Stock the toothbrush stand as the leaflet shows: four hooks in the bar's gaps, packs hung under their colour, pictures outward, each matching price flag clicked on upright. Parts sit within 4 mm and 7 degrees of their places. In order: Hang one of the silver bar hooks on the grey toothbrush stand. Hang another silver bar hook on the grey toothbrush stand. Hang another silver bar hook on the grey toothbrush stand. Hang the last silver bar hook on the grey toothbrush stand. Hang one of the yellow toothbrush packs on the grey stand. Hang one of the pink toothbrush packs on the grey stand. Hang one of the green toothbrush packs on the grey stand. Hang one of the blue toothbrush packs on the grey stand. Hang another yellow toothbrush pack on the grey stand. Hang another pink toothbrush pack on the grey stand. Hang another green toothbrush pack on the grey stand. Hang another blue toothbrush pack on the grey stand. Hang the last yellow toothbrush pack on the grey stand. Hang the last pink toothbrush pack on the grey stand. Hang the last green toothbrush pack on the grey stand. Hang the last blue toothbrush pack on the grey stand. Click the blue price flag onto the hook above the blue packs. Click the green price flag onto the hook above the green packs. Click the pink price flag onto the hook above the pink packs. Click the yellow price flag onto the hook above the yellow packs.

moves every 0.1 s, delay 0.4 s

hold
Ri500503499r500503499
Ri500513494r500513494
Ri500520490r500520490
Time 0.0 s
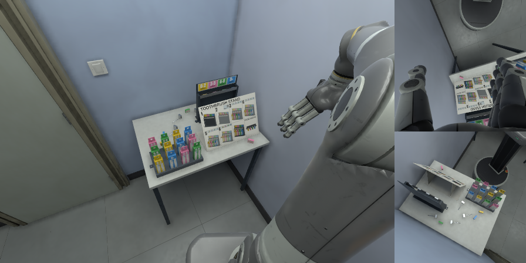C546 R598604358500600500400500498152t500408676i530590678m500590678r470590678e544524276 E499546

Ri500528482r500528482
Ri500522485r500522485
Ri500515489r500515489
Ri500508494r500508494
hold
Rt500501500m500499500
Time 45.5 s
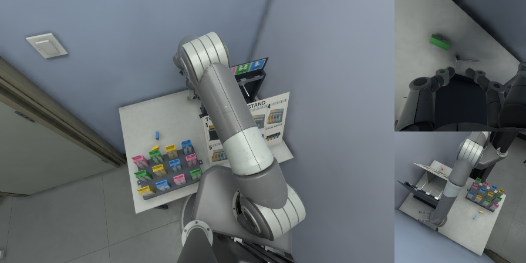C564 R502701409529595507564475573024t500475675i530624657m500522678r470622659e501571331 E514564

hold
R500500500
hold
hold
hold
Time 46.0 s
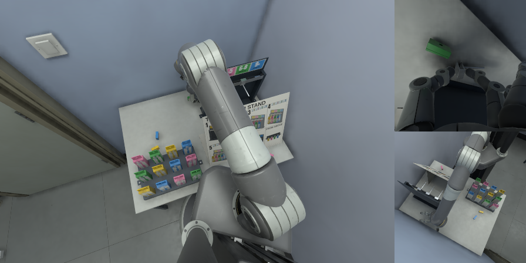C564 R502709409529595507563476574024t500475675i530624657m500522678r470622659e500577333 E514564

Rt500503500m500496500r500503497
Rt500504500m500495500
Rm500495500
Rt500504501m500495500r500503497
Rt500504501m500495500
Rt500504500
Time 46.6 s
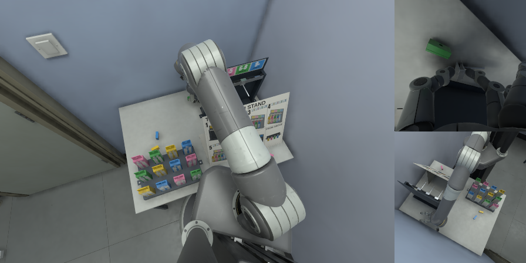C564 R502709409529595507563475573022t500476675i530624657m500521678r470622660e500577333 E514564

Rt500501499m500497499r500503497
Rt500503498i500495505m500494497r500500499
Ri500493506r500498502
Rt500505499i500493506m500493498r500498502
Ri500494505r500499501
Ri500494504m500494499r500499501
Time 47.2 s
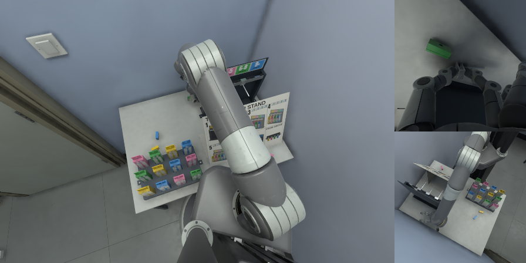C564 R502709409529595507563475573013t500480676i530624657m500517679r470621660e500577333 E514564

hold
R500498500
R500490499i500495503r500499501
R498481498
R490479491501500500500
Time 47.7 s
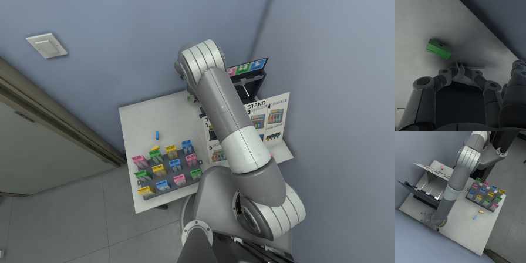C564 R502709409529595507563475573012t500481676i530616664m500516678r470617664e500577333 E514564

R479483482
R466489471
R457494464
R452498461
R451502460
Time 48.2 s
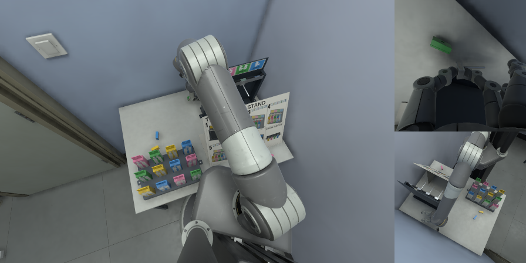C564 R500702407529595508563475573012t500481676i530609669m500516679r470615665e499572330 E514564

R454505462
R460508466
R470511476
R481513485
R492512493
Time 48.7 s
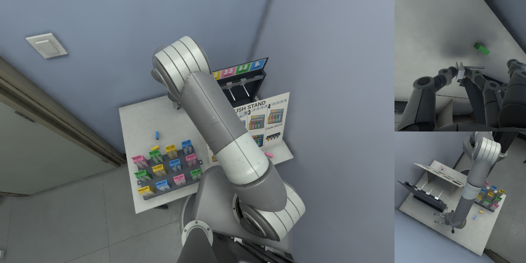C564 R477700388529595508563475573012t500481676i530609669m500516679r470615665e487566318 E514564

R498509498
R500508500
R501508500
R501505500
hold
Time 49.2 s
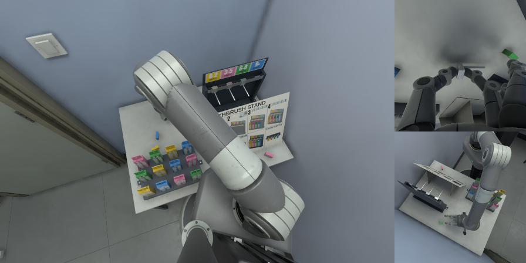C564 R463706376530595508563475573012t500481676i530609669m500516679r470615665e478569312 E514564

hold
Rt500502499m500497499
Rt500501500m500499500
Rt500498500m500502500
Rt500497500m500503500
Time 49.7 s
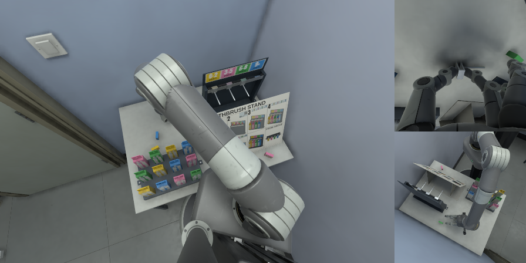C564 R463709377529595508563475573012t500481676i530609669m500516679r470615665e478571313 E514564

Rt500495500m500504500
Rt500494500i500505497m500506500r500503498
Rt500497499i500510493m500504499r500506495
Ri500512491r500506495
Ri500510492r500507494
Ri500507494
Ri500505496
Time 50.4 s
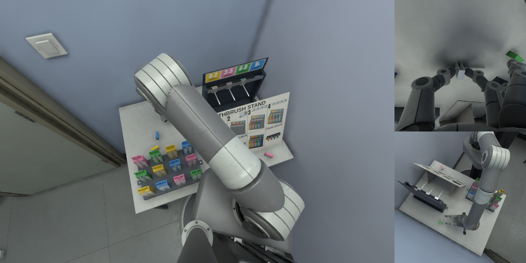C564 R463709376529595508563475573021t500476676i530609669m500520679r470615665e478571313 E514564

Rr500502498
hold
hold
R500491500t500494500m500506500
R500481500499502500500
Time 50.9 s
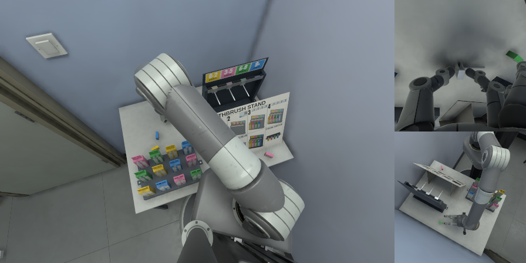C564 R463709376529595508563475573024t500475675i530624658m500523678r470623658e478571313 E514564

R500477500497511501500
R500478501496522502500
R500482502495531503500
R501487502494536505500
R503490502494538506500
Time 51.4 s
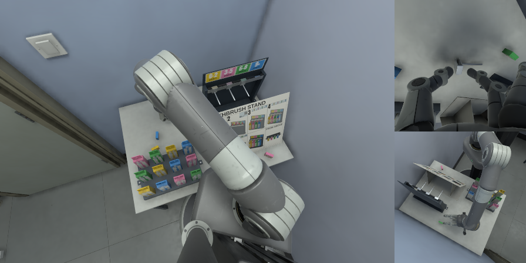C564 R463704376529596506566476571033t500471676i530625657m500527678r470625657e479569312 E514564

R504492502495539506500
R503493502496538506500
R504494502497538507500
R505495501498538507500
R505497501499537507500
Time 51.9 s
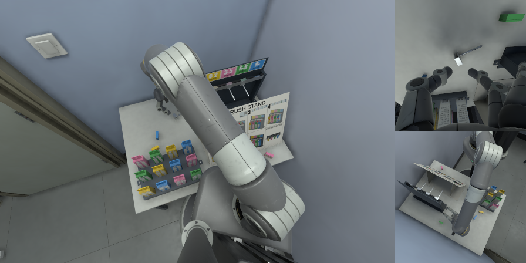C564 R463695377517597481597487519036t500469676i530625657m500529678r470625657e485568318 E514564

R503500500501534507500e519483501
R503503500502529507500
R503505500501520505500
R502505500501511502500
R500504500501505501500
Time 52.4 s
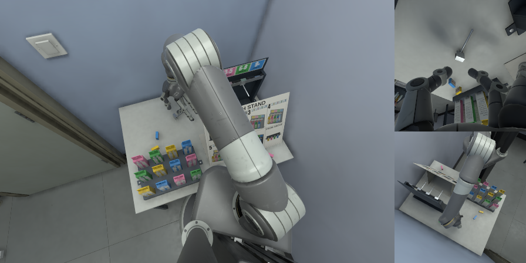C564 R464693378488596476586499450036t500469676i530625657m500529678r470625657e494563322 E514564

hold
R501500500
hold
hold
hold
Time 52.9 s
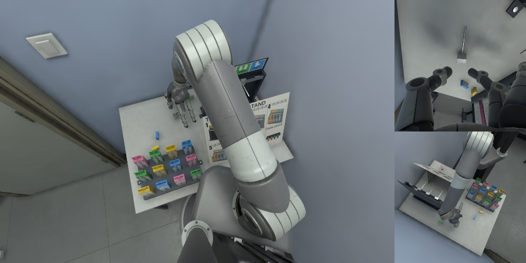C564 R465695378476596483569505428036t500469676i530625657m500529678r470625657e499559322 E514564

R500509500500498500500
R500519500499497500500
R500522500499497500500
R500519500
R500516500
R500514500
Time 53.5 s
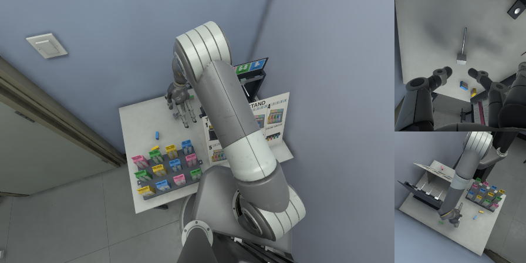C564 R465698378476596482571505430036t500469675i530625657m500529678r470625657e499560323 E514564

R500509501
R501503500
hold
hold
hold
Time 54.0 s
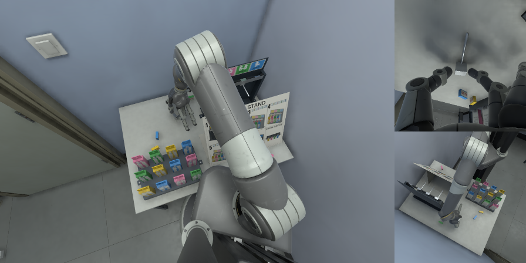C564 R465708378477595481572504431036t500469676i530625657m500529678r470625657e498567327 E514564

Rt500503500m500496500
Rt500504500m500495500
Rm500495500
Rt500504500m500495500
Rt500504500m500495500
R500500500t500504501
